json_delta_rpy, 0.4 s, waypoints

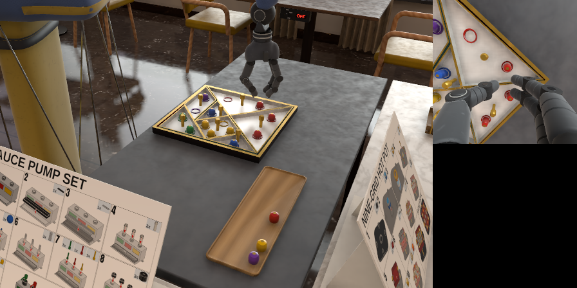R 688 -124 93, 6 2 -100, 97 24 6, 22, tips 0 -23 177, 15 21 178, -15 22 178. Base. Camera 590 -1496 737, -3 85 -53, 100 5 2

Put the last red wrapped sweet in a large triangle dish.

{"arm": {"position": {"x": 4.8, "y": -166.9, "z": 4.1}, "rotation": {"roll": -0.2, "pitch": 0.3, "yaw": 18.7}, "grip": 0.18, "thumb": {"thumb_x": 0.0, "thumb_y": -3.0, "thumb_z": 0.0}, "index": {"index_x": 0.0, "index_y": 3.0, "index_z": 0.0}, "middle": {"middle_x": 0.0, "middle_y": 2.0, "middle_z": 0.0}}}
